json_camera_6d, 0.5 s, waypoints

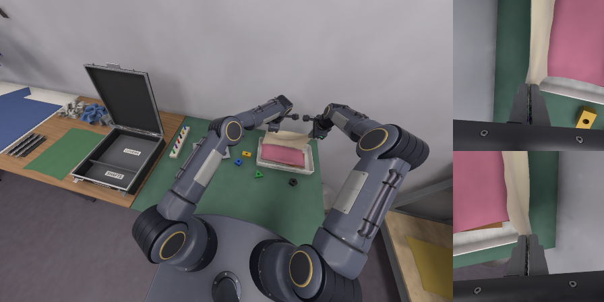R 461 -86 831, 7 32 95, 20 -93 30, 2. L 249 -122 860, 6 32 95, -19 93 -30, 2. Base. Head 14 54. Camera 1576, 0 -58 -81
{"right": {"position": [0.461, -0.086, 0.831], "rotation": [-0.978, -0.170, 0.124, 0.200, -0.934, 0.297], "gripper": 0.002}, "left": {"position": [0.249, -0.122, 0.860], "rotation": [0.979, 0.167, -0.115, -0.195, 0.932, -0.304], "gripper": 0.002}, "base": [0.000, 0.000, 0.000], "head": [0.243, 0.948]}

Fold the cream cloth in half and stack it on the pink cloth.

{"right": {"position": [0.462, -0.085, 0.833], "rotation": [-0.978, -0.169, 0.125, 0.200, -0.934, 0.296], "gripper": 0.001}, "left": {"position": [0.248, -0.121, 0.864], "rotation": [0.979, 0.167, -0.114, -0.195, 0.933, -0.304], "gripper": 0.002}, "base": [0.000, 0.000, 0.000], "head": [0.244, 0.946]}
